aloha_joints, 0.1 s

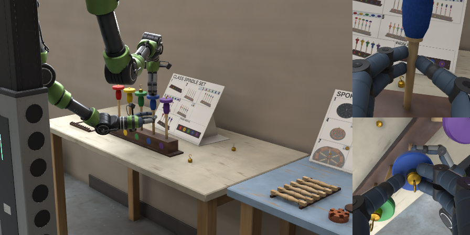R joints -27 22 85 10 -71 164, 588 54 262, -2 -2 -100, -74 -67 3, 14, tips 0 -16 144, 12 15 146, -12 15 146. L joints -19 0 53 147 -42 -64, 579 52 145, 100 -1 0, -1 -100 0, 6, tips 0 13 145, 12 -11 146, -12 -11 147. Torso joints 773. Base. Camera -946 -1530 740, 70 66 -26, 68 -73 0
[-0.335, 0.004, 0.924, 2.562, -0.734, -1.120, 0.05, 0.000, 0.013, 0.145, 0.012, -0.011, 0.146, -0.012, -0.011, 0.147, -0.468, 0.386, 1.490, 0.177, -1.231, 2.866, 0.11, 0.000, -0.016, 0.144, 0.012, 0.015, 0.146, -0.012, 0.015, 0.146, 0.773, 0.000, 0.000, 0.000]

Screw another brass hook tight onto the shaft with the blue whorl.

[-0.316, 0.004, 0.925, 2.507, -0.752, -1.079, 0.00, 0.000, 0.001, 0.140, 0.012, 0.000, 0.141, -0.012, 0.000, 0.142, -0.456, 0.391, 1.483, 0.247, -1.253, 2.755, 0.10, 0.000, -0.015, 0.143, 0.012, 0.016, 0.145, -0.012, 0.014, 0.146, 0.773, 0.000, 0.000, 0.000]
